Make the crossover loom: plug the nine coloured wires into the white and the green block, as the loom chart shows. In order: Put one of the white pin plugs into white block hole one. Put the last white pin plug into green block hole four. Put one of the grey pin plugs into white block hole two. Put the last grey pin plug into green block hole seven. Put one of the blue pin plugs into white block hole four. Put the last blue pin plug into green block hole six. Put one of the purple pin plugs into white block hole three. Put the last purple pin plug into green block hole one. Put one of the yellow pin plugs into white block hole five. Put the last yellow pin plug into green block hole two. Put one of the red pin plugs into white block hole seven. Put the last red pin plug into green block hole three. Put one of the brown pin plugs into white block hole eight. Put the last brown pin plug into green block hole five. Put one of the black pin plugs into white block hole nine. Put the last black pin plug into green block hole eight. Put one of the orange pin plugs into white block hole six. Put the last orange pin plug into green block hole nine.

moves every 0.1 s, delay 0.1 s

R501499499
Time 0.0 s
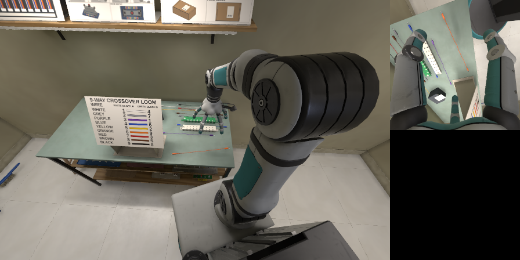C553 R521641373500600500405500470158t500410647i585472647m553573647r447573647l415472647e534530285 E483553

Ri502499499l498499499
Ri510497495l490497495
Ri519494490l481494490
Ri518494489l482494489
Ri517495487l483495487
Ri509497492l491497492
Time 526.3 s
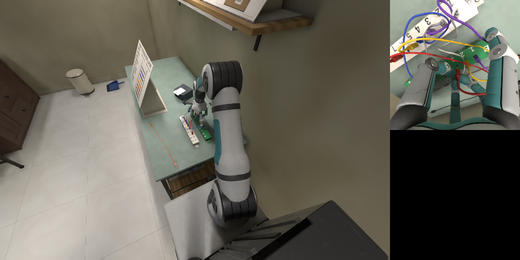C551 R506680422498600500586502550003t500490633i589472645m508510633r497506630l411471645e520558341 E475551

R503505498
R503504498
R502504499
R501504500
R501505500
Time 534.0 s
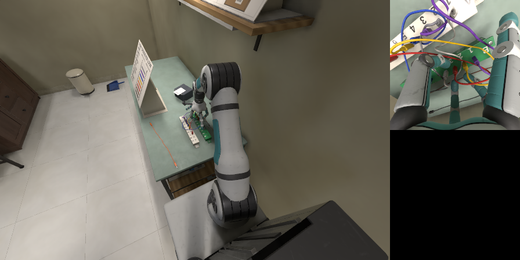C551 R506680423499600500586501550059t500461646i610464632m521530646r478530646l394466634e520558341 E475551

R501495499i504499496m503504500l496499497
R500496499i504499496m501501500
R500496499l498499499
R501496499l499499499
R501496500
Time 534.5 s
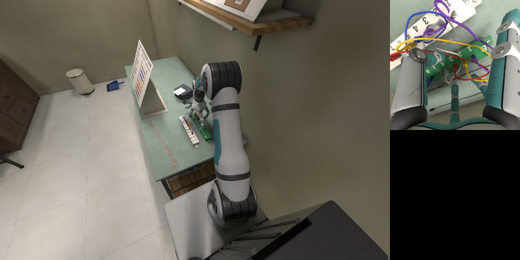C551 R506678423499600500586501550073t500455646i610465632m526536647r474536646l388464629e520557340 E475551

R501496500
R500496499
R500495499t500500501
R500493499
R501491499
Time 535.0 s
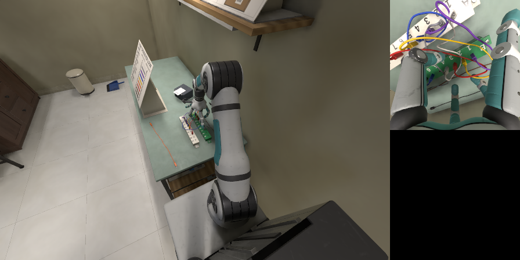C551 R506676423499600500586501550073t500455647i610465632m526536647r474536646l388463629e520556339 E475551

R501490499
R501490499
R500489500
R500489500
R501489499
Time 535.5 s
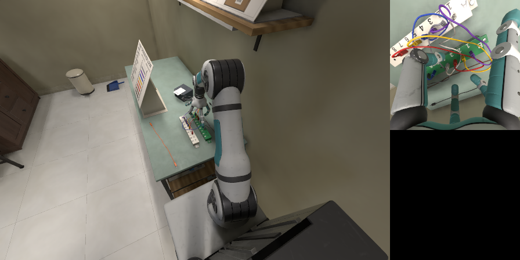C551 R506671424499600500586501550073t500455647i610465632m526536647r474536646l388463629e521554337 E475551

R501489499
R501489499
R500488499
R500484499
R501480500
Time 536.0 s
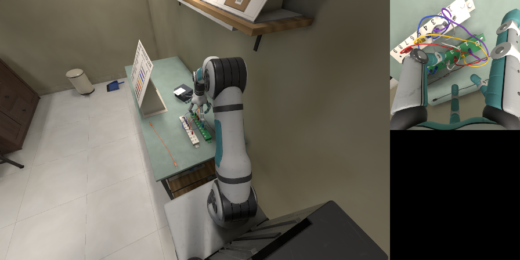C551 R506664423499600500586501550073t500455647i610465632m526536647r474536646l388463629e521552335 E475551

R501477499
R501476499
R500477499
R500481499
R501489500
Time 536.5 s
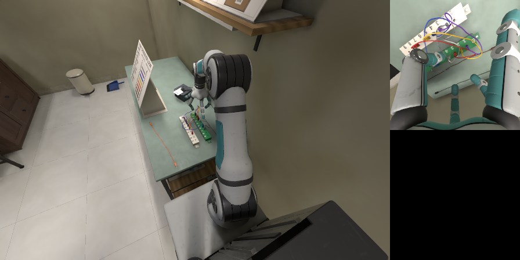C551 R506652423499600500586501550073t500455647i610465632m526536647r474536646l388463629e522548331 E475551

hold
R501500499
hold
hold
R509501489t500504496i503499497m498497497r503496496
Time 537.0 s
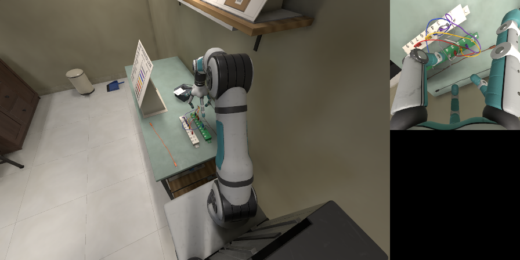C551 R507651423499600500586501550073t500455647i610465632m526536647r474536646l388463629e522548331 E475551

R519503478500501499500t500508492m496494493r505493492
R528504467t500510489m495492489r506492489
R535506459500501500500t500510490m494492489r506492490
R538507455500502500500t500510494m494492493r506492494
R539507454t500507497m494492497r506492498
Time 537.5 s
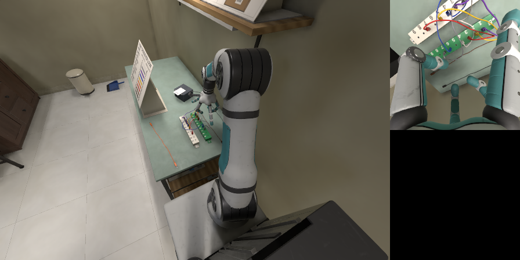C551 R522654405500600501587500549045t500470634i610465632m518525633r482524633l388463629e528539317 E475551

R539507454499501500500m496495499r503495499
R539508454499502500500t500503500m497496500r503496500
R539510454t500503500m497496500r502497500
R537513457500501500500t500504500m498497500
R529520466t500504500
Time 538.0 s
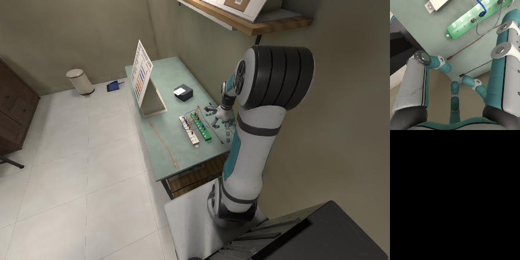C551 R544660380499600501589501546029t500476633i610465632m513518633r487518633l388463629e533533302 E475551

R520529476499501499500t500504499i502499498m499499499r501499499l500500501
R510537487t500501500m500499500r501500500l499500500
R504538496i504499496m500500501
R501531500m500501500
R500522499
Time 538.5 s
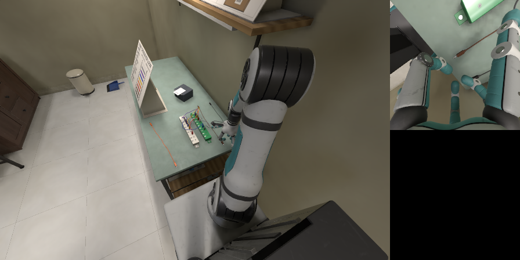C551 R549678374500600500589501546026t500479633i610465632m512517633r488518633l387463629e537537311 E475551

R500511499
R500502499501500500500i504498496
hold
Ri503499497m500499500
Ri500500499
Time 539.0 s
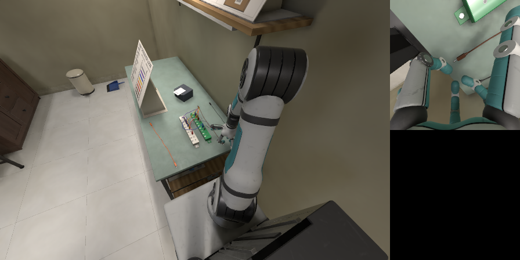C551 R549681374500600500589500546026t500479633i613463629m512518632r488518633l387463629e537538313 E475551

hold
R500501501r500499500
R495510507500503500500t500501500i504499496
R491519513500505500500i504499496
R491524513500505500500
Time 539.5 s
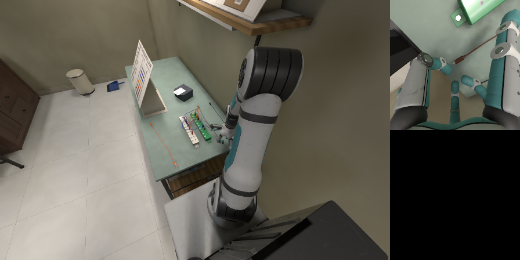C551 R547686377500600500591500542025t500479633i610464632m512517632r488517633l387463629e537540319 E475551

R494524508500504500500
R497519504
R499512500
R500505499
R501501499
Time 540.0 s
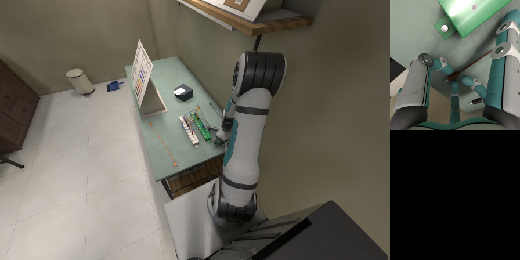C551 R545695379500600500592500539025t500480633i610465632m512517632r488517632l387463629e537545327 E475551

Rt500502500i503499497m499499500r501499500
Rt500505500m497496500r503496500
hold
Rt500504500m497496500r503496500
R500500499t500504500m497496500r503496500
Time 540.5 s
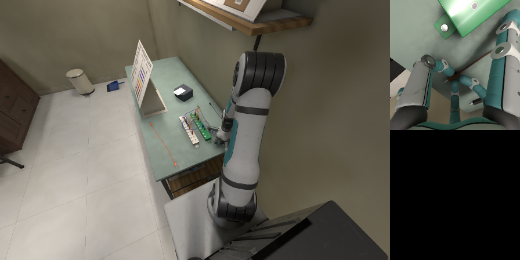C551 R545695379500600500592500539015t500485632i610465632m509513632r491513632l387463629e538545327 E475551

Rt500505500r503496500
Rt500504500m497496500r503496500
Rt500499500m497496500r500501500
Rt500501499m499499499r501499499l501500501
Rt500503498i499500500m499499498r501498498l505502505
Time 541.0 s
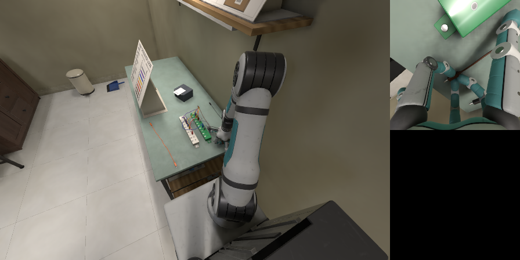C551 R545695379500600500592500539009t500487633i610465632m507509633r493510633l387463629e537545327 E475551

Ri498501502l506502505
Ri497501502l506502505
Ri497501502l504501504
Rl506502504
Ri494502505l504501503
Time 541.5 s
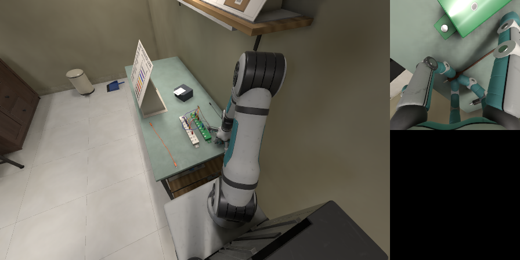C551 R545695379500600500592500539008t500488632i607465634m507510632r493510632l395466636e538545327 E475551

R501498499500501500500t500503498m499498498l501500501
R502490500500504500500i494502505r502497498l497499498
R503481502500509500500i496501503m499497498l497499498
R506477508500521500500l499500499
R509478513499533500500
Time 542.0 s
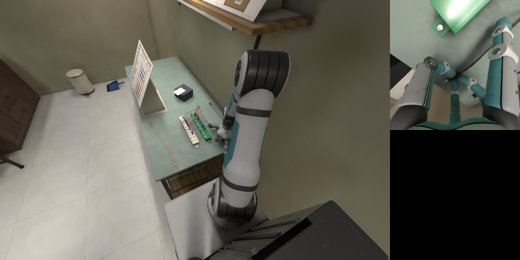C551 R547688381499600501598500522008t500488632i602467639m507510632r493510632l398467638e537543323 E475551

R508480516499540500500i499500500
R504483519500543500500i499501501l503501502
R496486522500543500500i497501502r501497498l504501503
R488490523500542500500
R483493520502539498500i499500500
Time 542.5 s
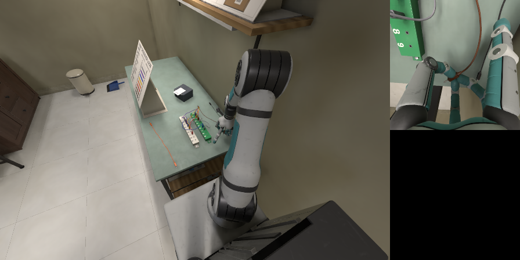C551 R546680393500600500584500445008t500488632i599468640m507510632r493510632l401468640e536543323 E475551

R481496514504533497500i499500500l499500499
R483498506505521496500i498501501
R485501498505510494500i496501502l499500499
R485506493506506493500i496501502l502501501
R484511493506504492500
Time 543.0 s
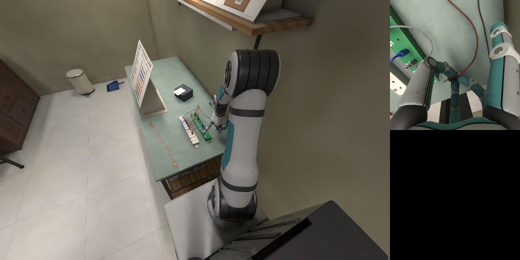C551 R537680395511599508558500419008t500488632i595469642m507510632r493510632l401468640e530542323 E475551

R490514495504502495500i498501501l503501502
R496516498l503501502
R500510499
R501503499
hold
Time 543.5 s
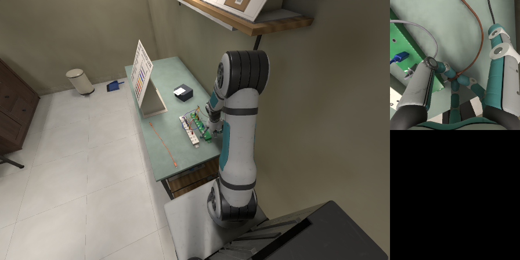C551 R534687394515598511557500418008t500488632i594470643m507510632r493510632l405469642e528544326 E475551

hold
hold
R499505498i501500500l500500499
R497509497t500502499i502499499m499498499r500498499l499499499
R495507497i504499498l497499498
R495503496t500501499i505498497l496498497
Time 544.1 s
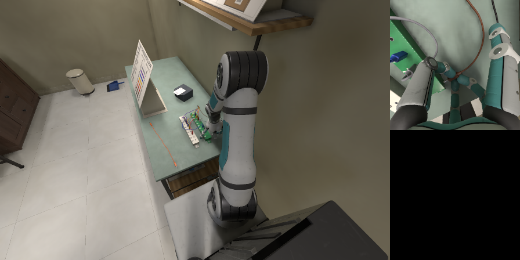C551 R533689394515598511557501418008t500488632i595469642m507510632r493510632l405469642e527545327 E475551

R496502495499500501500i505498497l495498497
R497499496498500502500i505498497m500499499l494499497
R498496497496500505500i504499497r501499499l495499497
R498493497494500509500i503499498
R497493497493500510500i502499498l497499498
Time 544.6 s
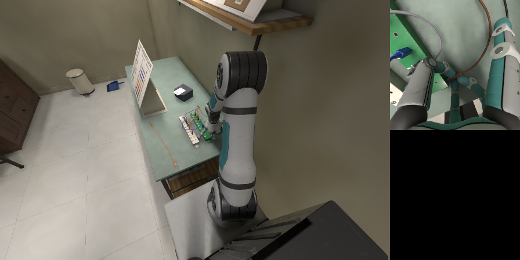C551 R531688392508600506556500417009t500488632i602467638m508510632r493510632l399467639e529545327 E475551

R496493497493500510500i502499498
R496494496493500511500l493498495
R495495496493500511500
R495497496493500510500i501500499
R495497496493500510500
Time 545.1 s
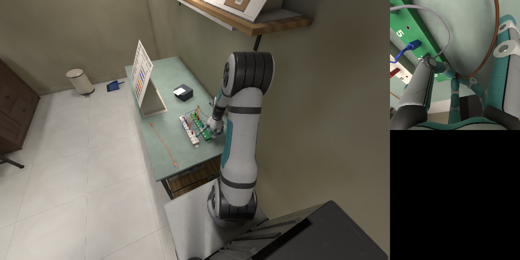C551 R528686390488599493556500417008t500488632i604466636m508510632r493510632l396466636e533547329 E475551

R496498495494500510500
R496499496495500508500t500501500i501500500
R498499498497500504500
R500499499l499500500
hold
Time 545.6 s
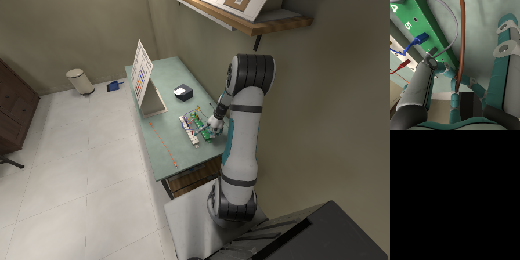C551 R526685389476596484557500418008t500489632i606466635m508510632r493510632l395466636e535549332 E475551

hold
Rl498499498
Rt500502499m498499499r501499499
R503494501t500504497i499500501m497497498r502497498l499500499
R506487502t500506496i496501503m496495496r503495497l501501500
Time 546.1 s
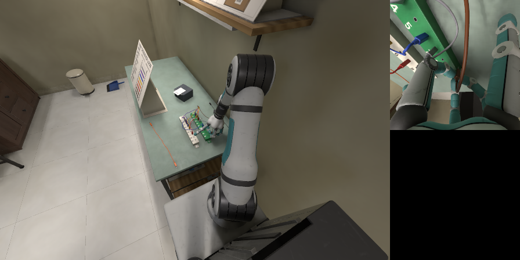C551 R526684389476596484556500417007t500490632i606466636m508510632r494509631l395465636e535548331 E475551

R508478500501500499500t500506495i495502504m495494495r503495496l502501502
R510471498503499496500m495493495r503496497l502501502
R517470495505497493500t500506496i496501503m495492494l502500501
R523473493507496490500m496491494
R525475491507495490500i499500501r502499499
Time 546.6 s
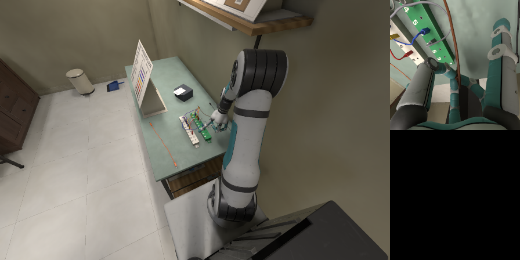C551 R535670388486599491559501420003t500490632i600467640m507511633r496504629l402468641e535540319 E475551

R525474491507493491500t500507495m495490493r503498498l498500499
R524473490506491492500t500508494m495490492
R523472489505489494500m495489492r503497497
R521471488503487497500
R519470487501485498500t500505496m497491494r502499499
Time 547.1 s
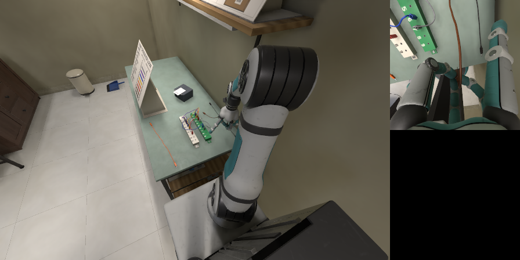C551 R548655383499600500574501432003t500490632i599468641m507511633r496504629l400468640e534533301 E475551

R518469487500484499500t500506496m496490493
R517469487500484500500t500507495m495489492r503499498
R518470487500484500500t500508494m495489491r503498497
R518470487499483499500l501500500
R517469487499483499500
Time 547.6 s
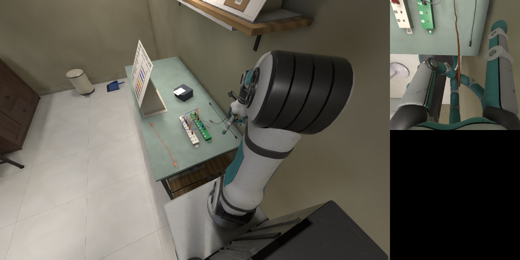C551 R558638376500600501591501459002t500490632i598468641m508510633r496504629l401468640e533530288 E475551

R516470487500484500500
R510472489500484500500l504501502
R503475492499484500500l505502503
R496483497499488500500l506502503
R490491500500492500500
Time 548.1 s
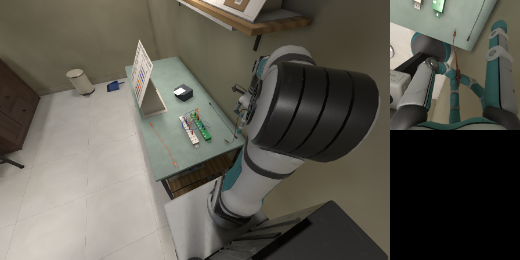C551 R561624371499600501599501487002t500490632i598468641m508510633r496504629l406470643e531529280 E475551

R482494500500489500500m495488490r503498498l504501502
R476495498500483500500
R471496496500479500500
R469498494500476500500
R469498494500474500500
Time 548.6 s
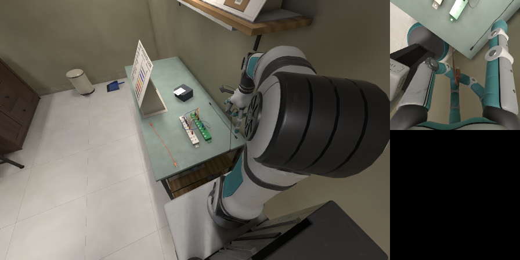C551 R548622369500600501598500521002t500490633i598468641m509510633r497504629l410471645e529529274 E475551

R468498493500474500500
R468497494500474501500t500510492m492492492r502498497l501500500
R469496494499474501500
R470494495500476501500
R471492496500478501500
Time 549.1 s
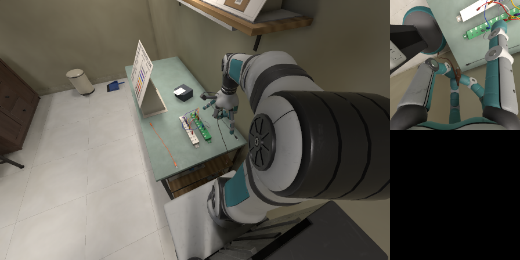C551 R530620366500600501576500566002t500491632i598468641m508511633r496504629l411471645e530530268 E475551

R472490497500479500500
R473488498500479500500
R473487498500480501500
R473488498500480501500
R474490498499483501500t500507494m494491493r502498498
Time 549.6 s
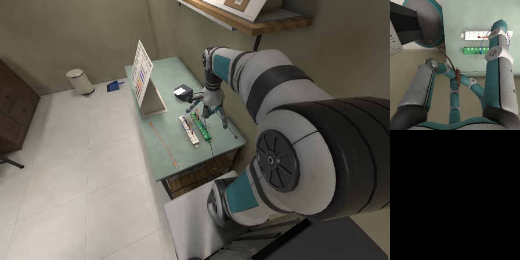C551 R514614365500600501543499590002t500491632i598468641m507511633r496504629l411471645e532530267 E475551

R476492498499486501500t500507495m495492494r502499499
R478495499500489501500t500506495
R481496499500492500500
R482497500500494500500
R481498500500495501500
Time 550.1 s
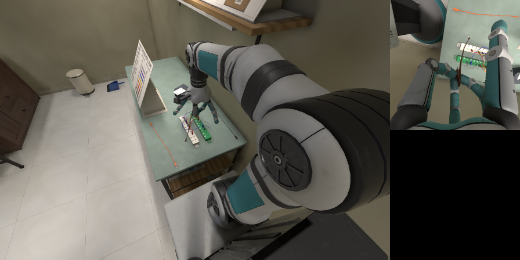C551 R502611364500600500525500597002t500491633i598468641m507511634r496504629l411471645e533530269 E475551

R481498499500495501500
R482498499500495500500
R484499500500495500500
R486499500500496501500
R492499500500498501500
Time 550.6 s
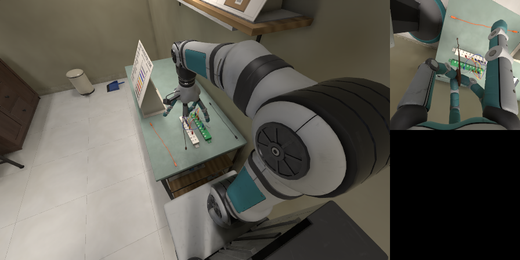C551 R492611364500600500516500599002t500491633i598468641m507511634r496504629l411471645e532530272 E475551

hold
hold
hold
hold
hold
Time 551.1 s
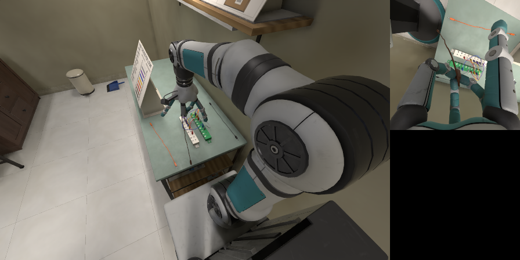C551 R491611364500600500515500599002t500491633i598468641m507511634r496504629l411471645e532530273 E475551

R502499500
hold
hold
R501500500
hold
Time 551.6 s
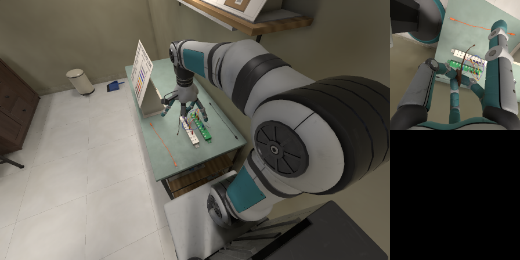C551 R491611364500600500515500599002t500491633i598468641m507511634r496504629l411471645e532530273 E475551

hold
hold
hold
hold
hold
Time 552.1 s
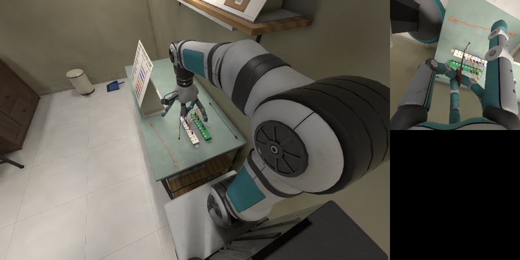C551 R491611364500600500515500599002t500491633i598468641m507511634r496504629l411471645e532530273 E475551

hold
hold
hold
hold
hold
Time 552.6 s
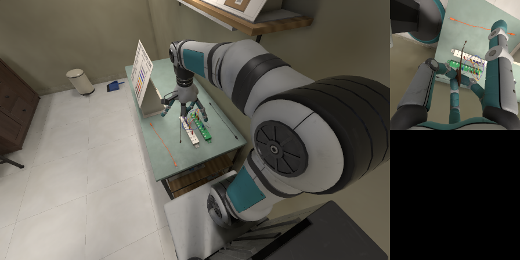C551 R491611364500600500515500599002t500491633i598468641m507511634r496504629l411471645e532530273 E475551

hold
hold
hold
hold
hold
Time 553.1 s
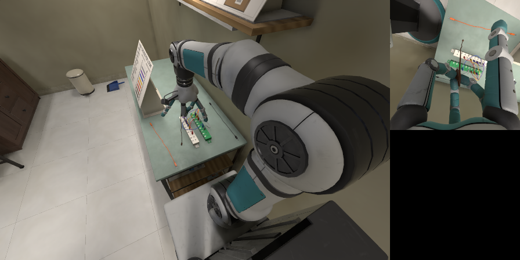C551 R491611364500600500515500599002t500491633i598468641m507511634r496504629l411471645e532530273 E475551

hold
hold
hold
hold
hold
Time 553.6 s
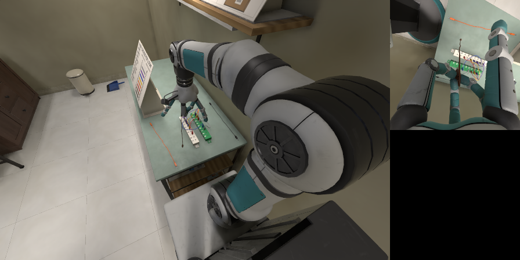C551 R491611364500600500515500599002t500491633i598468641m507511634r496504629l411471645e532530273 E475551

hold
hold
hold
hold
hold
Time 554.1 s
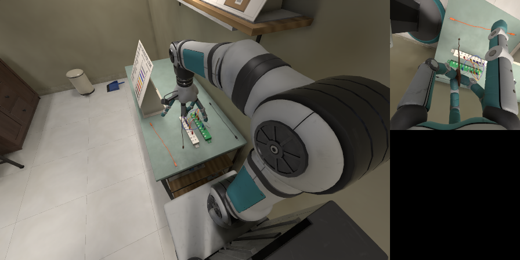C551 R491611364500600500515500599002t500491633i598468641m507511634r496504629l411471645e532530273 E475551

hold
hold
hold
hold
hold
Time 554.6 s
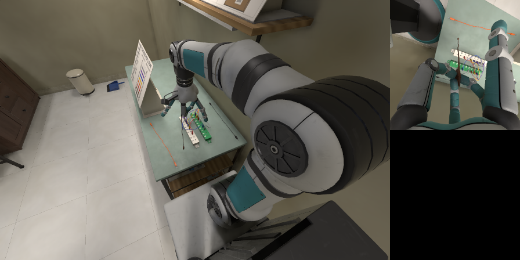C551 R491611364500600500515500599002t500491633i598468641m507511634r496504629l411471645e532530273 E475551

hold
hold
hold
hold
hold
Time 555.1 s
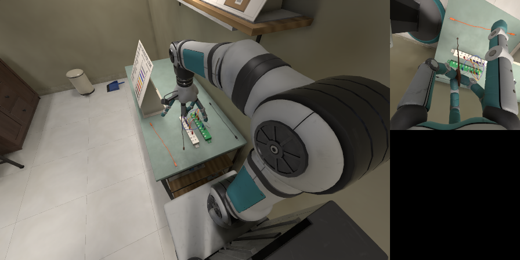C551 R491611364500600500515500599002t500491633i598468641m507511634r496504629l411471645e532530273 E475551

R497504499
R493510498
R492512499
R492511501500500500500
R491510506
